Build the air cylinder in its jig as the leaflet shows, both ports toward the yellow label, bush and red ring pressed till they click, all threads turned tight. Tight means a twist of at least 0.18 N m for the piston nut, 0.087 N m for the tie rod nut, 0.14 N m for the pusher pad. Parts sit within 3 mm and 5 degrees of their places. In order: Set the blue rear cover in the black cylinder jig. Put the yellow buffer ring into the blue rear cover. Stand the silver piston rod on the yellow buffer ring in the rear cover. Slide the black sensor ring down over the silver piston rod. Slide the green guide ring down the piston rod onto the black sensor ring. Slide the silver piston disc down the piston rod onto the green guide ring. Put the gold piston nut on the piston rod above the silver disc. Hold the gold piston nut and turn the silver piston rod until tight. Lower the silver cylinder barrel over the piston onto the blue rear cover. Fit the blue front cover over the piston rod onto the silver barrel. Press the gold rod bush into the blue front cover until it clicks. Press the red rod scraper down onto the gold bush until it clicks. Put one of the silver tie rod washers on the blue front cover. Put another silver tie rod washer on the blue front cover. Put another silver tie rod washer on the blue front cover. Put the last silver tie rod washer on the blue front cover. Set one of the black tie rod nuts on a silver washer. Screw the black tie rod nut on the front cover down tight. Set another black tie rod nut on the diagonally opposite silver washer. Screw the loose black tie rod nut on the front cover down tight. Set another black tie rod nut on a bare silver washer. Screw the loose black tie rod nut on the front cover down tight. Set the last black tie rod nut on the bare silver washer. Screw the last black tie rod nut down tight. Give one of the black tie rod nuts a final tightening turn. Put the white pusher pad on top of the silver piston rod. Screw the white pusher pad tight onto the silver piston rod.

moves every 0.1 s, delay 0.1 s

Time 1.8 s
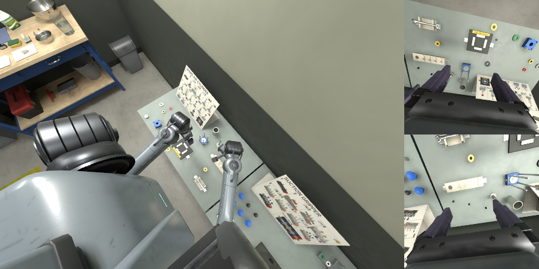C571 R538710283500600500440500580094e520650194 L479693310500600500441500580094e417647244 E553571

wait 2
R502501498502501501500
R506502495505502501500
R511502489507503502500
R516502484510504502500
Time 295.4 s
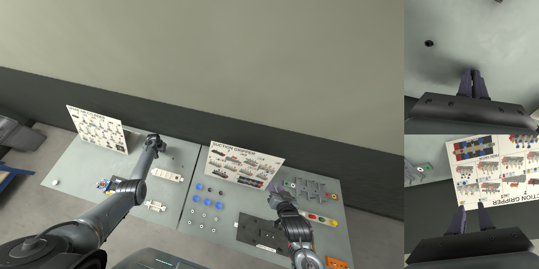C564 R581669265519571568403501526030e553634140 L420744334500600500401500512009e426642257 E515564

hold
hold
L499491499500498500500
L496482497500494500500
L491478491500485500500
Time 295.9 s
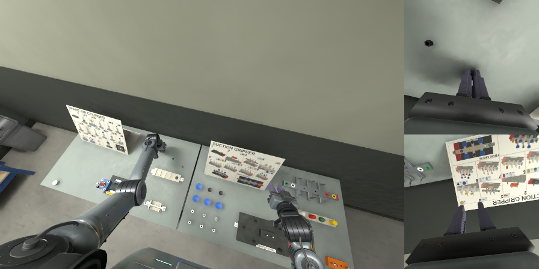C564 R581669265519571568403501526030e553634140 L420742334500600500401500511009e426643255 E515564

L486477486500476500500
L482478484500470500500
L481479483500468500500
L481481483500467500500
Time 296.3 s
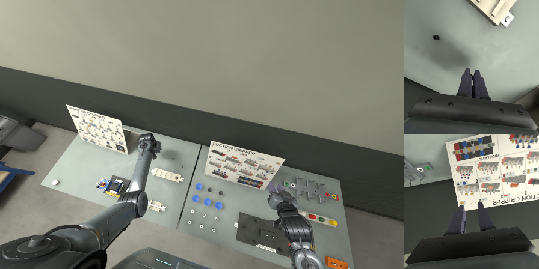C564 R581669265519571568403501526030e553634140 L414732329500600501402500478009e427647245 E515564

L481482482499467500500
L481483483499468500500
L481484483500468500500
L481484483500467500500
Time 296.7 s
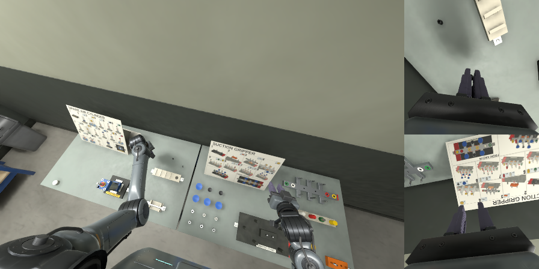C564 R581669265519571568403501526030e553634140 L405724321500600500425500434009e429648237 E515564

L480484482499467500500
L480485483500468500500
L481486483500468500500
L482486483499468500500
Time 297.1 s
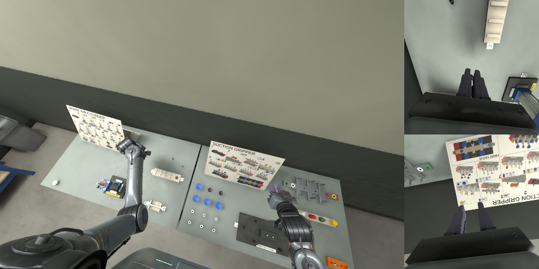C564 R581669265519571568403500526030e553634140 L397717314500600501466501406009e428649232 E515564

L480486483499468500500
L480486483500468500500
L481486483500468500500
L481487483499468500500
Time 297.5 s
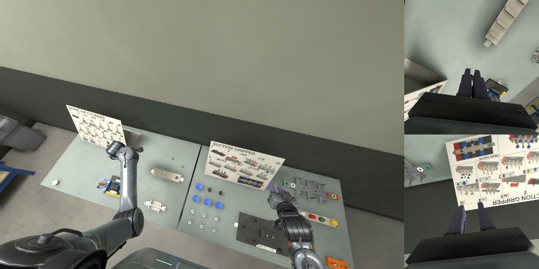C564 R581669265519571568403500526030e553634140 L388710306500600501515501401009e424650229 E515564

L480487483499468500500
L481487482499468500500
L481487482500468500500
L480488483500468500500
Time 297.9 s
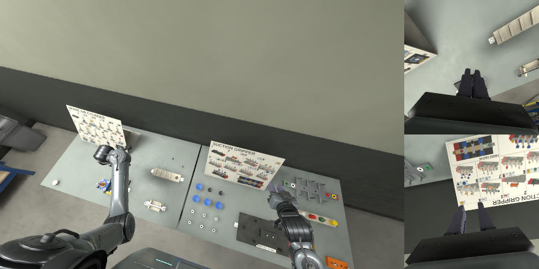C564 R581669265519571568403501526030e553634140 L380704299500600500561500421009e416649225 E515564

L480488483499468500500e482497488
L481488483499468500500e487497486
L481489483500468500500e491497487
L481490482500467500500e491497489
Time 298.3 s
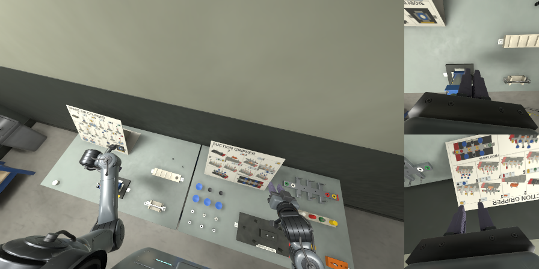C564 R581669265519571568403500526030e553634140 L371699291500600500591500459009e409648219 E515564

L481490483500467500500e491497489
L481490483500468500500e491497490
L481491483500469500500e493498491
L481493483499469500500e495498493
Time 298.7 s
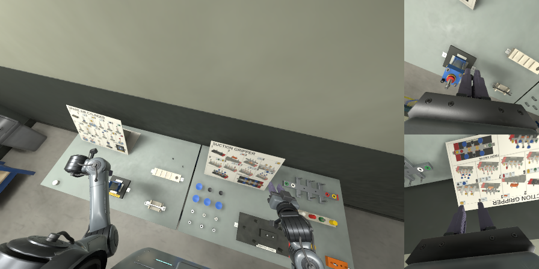C564 R581669265519571568403501526030e553634140 L363694283500600500600500508009e405647215 E515564

L484497485499472500500e499499495
L489507490500481500500e509503502
L494517494500490500500e516505509
L498521498500496500500
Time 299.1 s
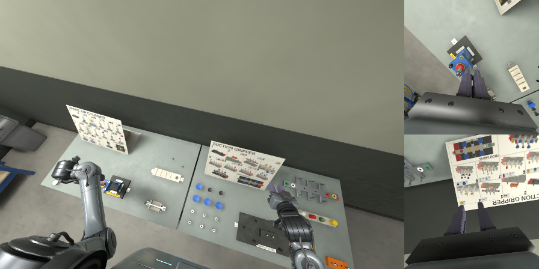C564 R581669265519571568403500526030e553634140 L356694277500600500589500546009e405647213 E515564

L500520500
L500512500
L500504500
hold
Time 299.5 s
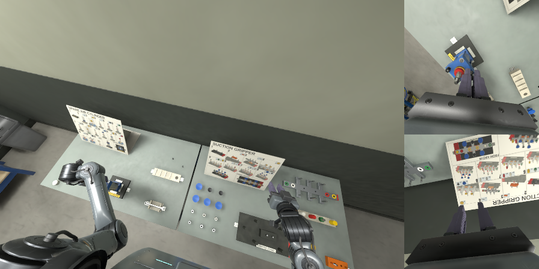C564 R581669265519571568403501526030e553634140 L355701277501600500587500550009e412648218 E515564

hold
L501501500
L501502500500501501500
L501504500
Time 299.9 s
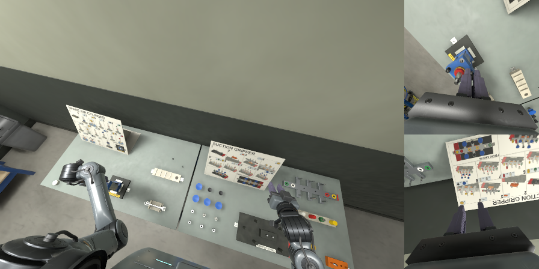C564 R581669265519571568403501526030e553634140 L355702277500600500587500549009e412649218 E515564

L501506500500501500500
L501507500
L500506500
hold
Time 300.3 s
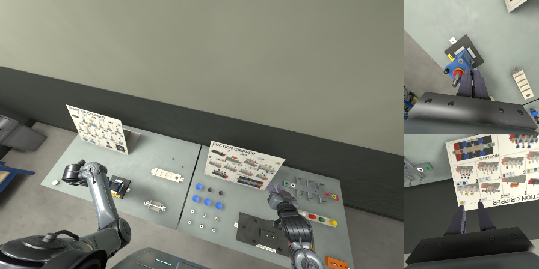C564 R581669265519571568403501526030e553634140 L356704277500600500588500548009e415649220 E515564

L500501500
hold
hold
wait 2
L501500500500525500500
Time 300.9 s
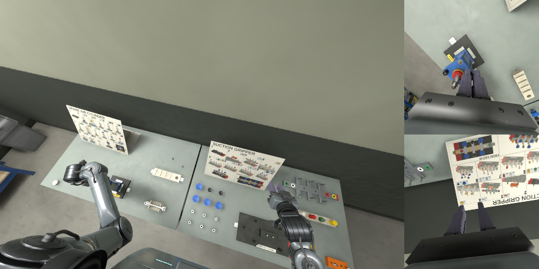C564 R581669265519571568403501526030e553634140 L356705277500600500588500548009e415649221 E515564

L503500500500550500500
L504500500500558500500
L504500499500558500500
L503500498500559500500
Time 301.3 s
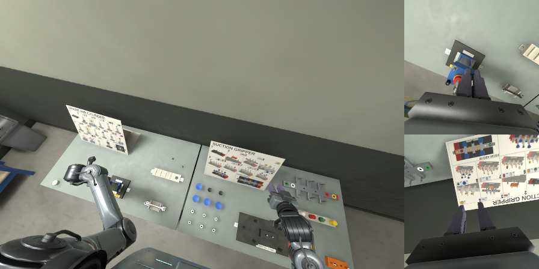C564 R581669265519571568403501526030e553634140 L357705277500600500600500491009e420650219 E515564

L503500497500559500500
L502500496500559500500
L501500496500559500500
L501500495500558500500
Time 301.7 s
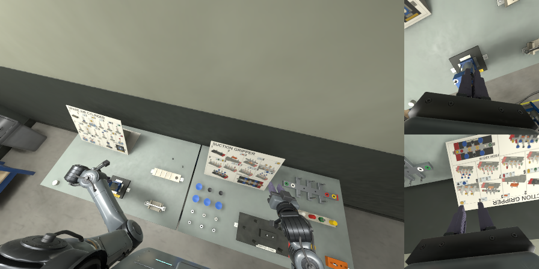C564 R581669265519571568403501526030e553634140 L359705276500600500555500416009e426650218 E515564

L500500495500558500500
L498500495500559500500
L497500495500559500500
L497500496500558500500
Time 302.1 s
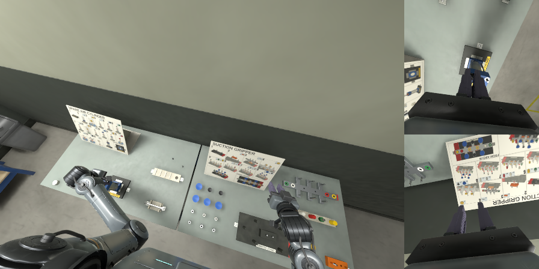C564 R581669265519571568403501526030e553634140 L359705274500600500469500405009e430650218 E515564

L497500497500554500504
L497500498500534500500
hold
L499500500500501500500
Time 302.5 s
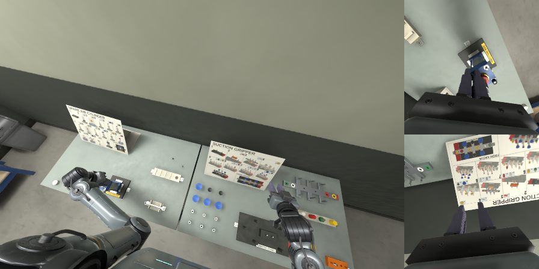C564 R581669265519571568403501526030e553634140 L358705273500600500413500451013e432650221 E515564

L501500500500495500500
L503500501500475500500
L505501501500453500500
L504500503500443500500
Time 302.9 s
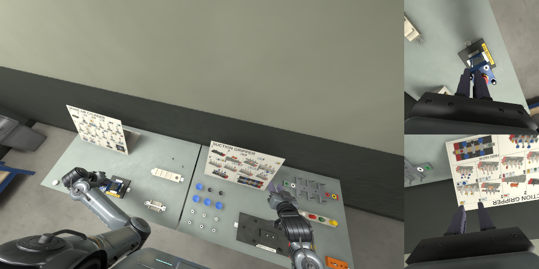C564 R581669265519571568403501526030e553634140 L358705273500600500421500439013e432650220 E515564

L503500505500441500500
L501500506500441500500
L500500505500442500500
L499500506500442500500
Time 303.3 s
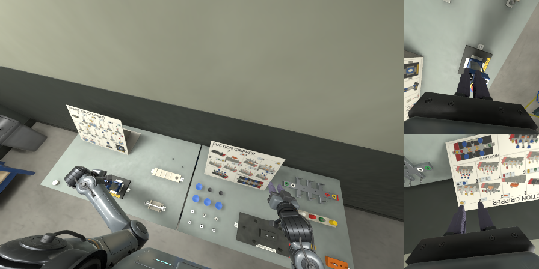C564 R581669265519571568403501526030e553634140 L359705275500600500498500400013e429650218 E515564

L497500505500442500500
L496500504500442500500
L495500504500442500500
L495500503500441500500
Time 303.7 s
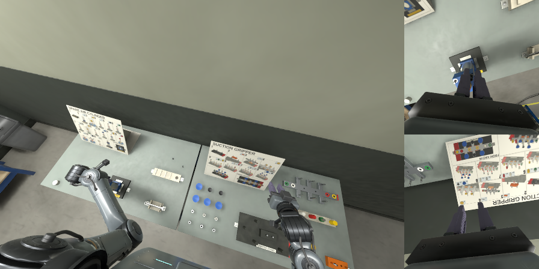C564 R581669265519571568403501526030e553634140 L358705277500600500577500436013e424650218 E515564

L494500501500441500500
L495500499500442500500e487499504
L496499497500446500495e488499502
L497500497500467500500e492499501
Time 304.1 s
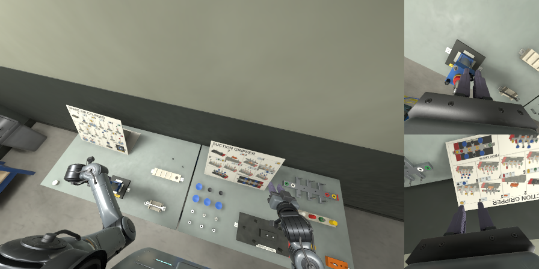C564 R581669265519571568403501526030e553634140 L356705277500600500598500520013e418649221 E515564

L498500499500489500500
hold
hold
hold
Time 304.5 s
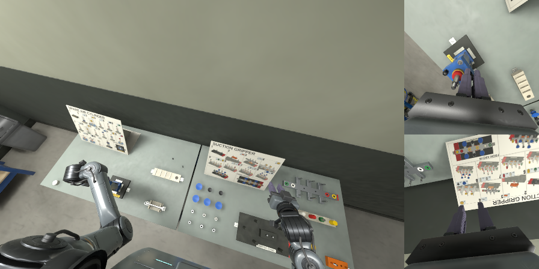C564 R581669265519571568403501526030e553634140 L356705277500600500587500548009e415649221 E515564

L500500500500504500500
L501500500500525500497
L503500500500547500500
L504500500500557500500
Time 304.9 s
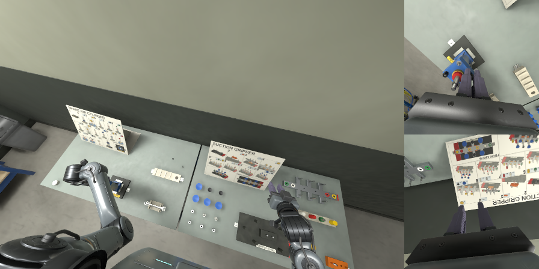C564 R581669265519571568403501526030e553634140 L356705277500600500594500533009e417649221 E515564

L504500499500559500500
L503500498500559501500
L503500497500559501500
L502500496500558500500
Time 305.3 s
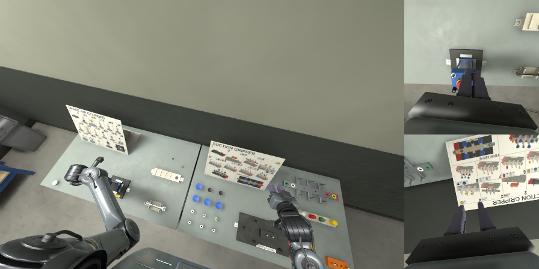C564 R581669265519571568403501526030e553634140 L358705277500600500586500448009e423650219 E515564

L501500495500558500500
L501500495500559500500
L500500495500559500500
L498500495500558500500
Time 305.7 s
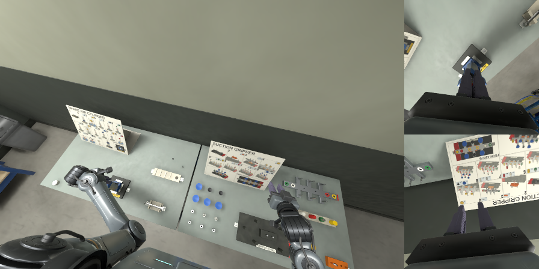C564 R581669265519571568403501526030e553634140 L359705275500600500513500401009e428650218 E515564

L497500495500558500500
L497500496500558500500
L496500497500554500504
L497500498500534500500
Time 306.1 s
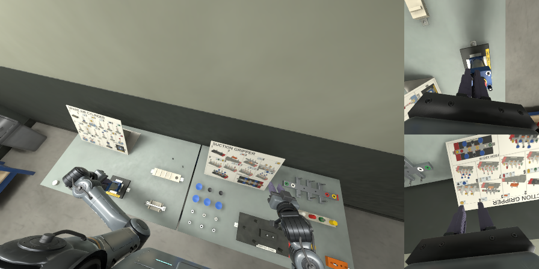C564 R581669265519571568403501526030e553634140 L358705273501600500431500428009e431650220 E515564

hold
hold
hold
hold
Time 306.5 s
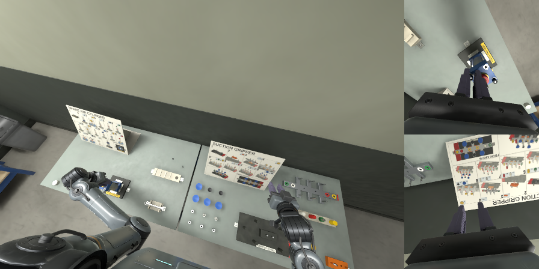C564 R581669265519571568403501526030e553634140 L358705273501600500412500452013e431650221 E515564

L501500500500496500500
L503500500500475500500
L505500501500453500500
L505500503500443500500
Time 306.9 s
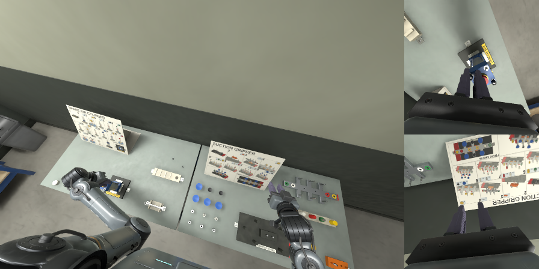C564 R581669265519571568403501526030e553634140 L358705273500600500421500438013e432650220 E515564

L503500505500442500500
L500500506500442500500
L500500507500441500500
L499500506500441500500
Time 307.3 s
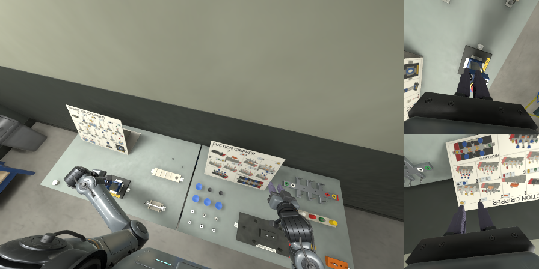C564 R581669265519571568403501526030e553634140 L359705274500600500497500400013e429650218 E515564

L497500505500442500500
L496500504500442500500
L495500504499442500500
L495500503499442500500e487499505
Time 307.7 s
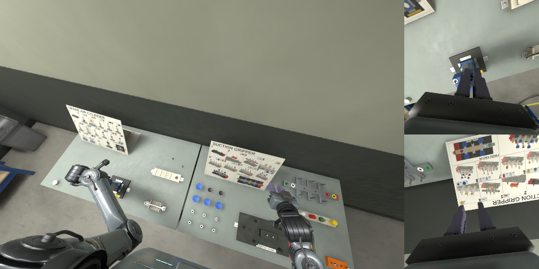C564 R581669265519571568403501526030e553634140 L358705277500600501577501436013e424650218 E515564

L494500501500441500500e489499506
L495500499500441500500
L495500497500446500495
L497500497500467500500
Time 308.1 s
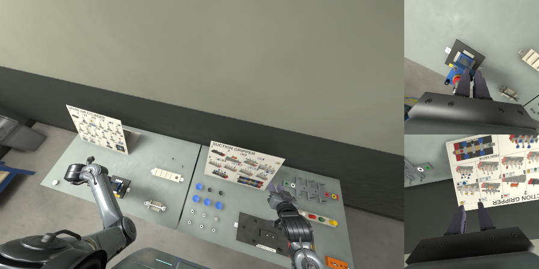C564 R581669265519571568403501526030e553634140 L356705277500600500598500521013e418649221 E515564

L500500499500489500500
hold
hold
hold
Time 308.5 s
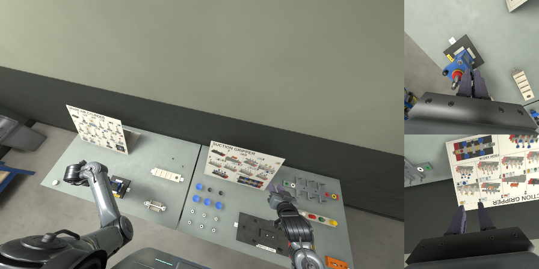C564 R581669265519571568403501526030e553634140 L356705277500600500587500548009e416649221 E515564

L500500500500504500497
L501500500500525500500
L503500500500547500500
L504500500500557500500
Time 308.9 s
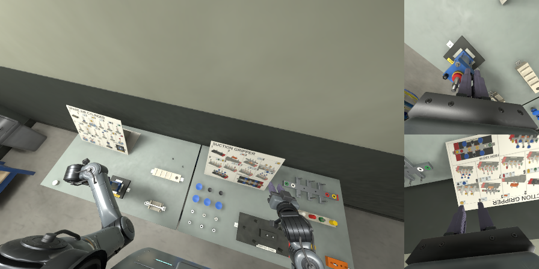C564 R581669265519571568403501526030e553634140 L356705277500600500597500524009e417649221 E515564

L504500499500559500500
L504500498500559500500
L503500497500559500500
L502500496500558500500
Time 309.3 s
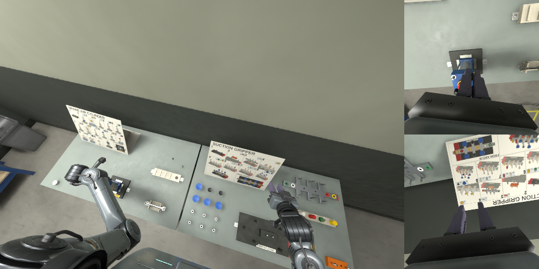C564 R581669265519571568403501526030e553634140 L358706276500600500579500439009e423650219 E515564

L502500496500558500500
L501500495500559500500
L499500495500558500500
L498500495500558500500
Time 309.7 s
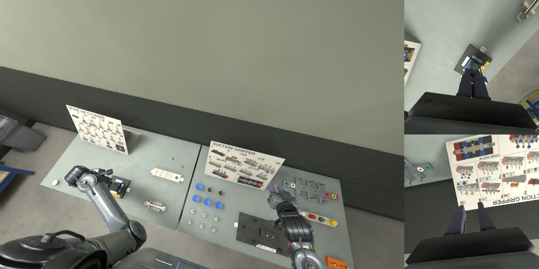C564 R581669265519571568403501526030e553634140 L359706275500600500501500400009e428650218 E515564

L498500495500558500500
L497500496500558500500
L496500497500554500500
L497500498500534500500
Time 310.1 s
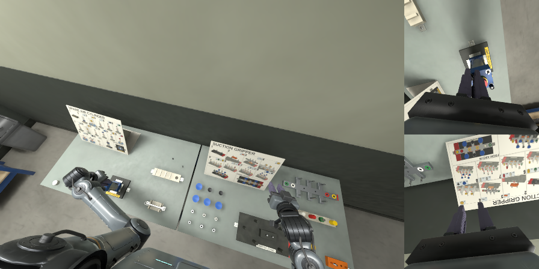C564 R581669265519571568403501526030e553634140 L358706273500600500424500435009e431650220 E515564

hold
L499500500500501500500
hold
L500500500500500500504
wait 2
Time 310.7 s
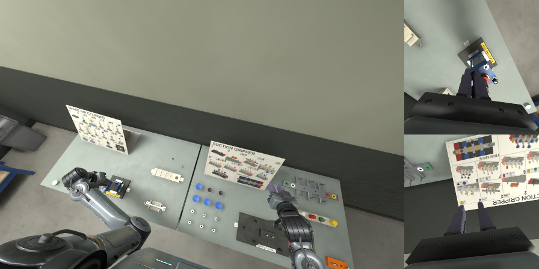C564 R581669265519571568403501526030e553634140 L358706273500600500412501452009e432650221 E515564

hold
L500500500500495500500
L502500500500475500500
L505500501500453500500
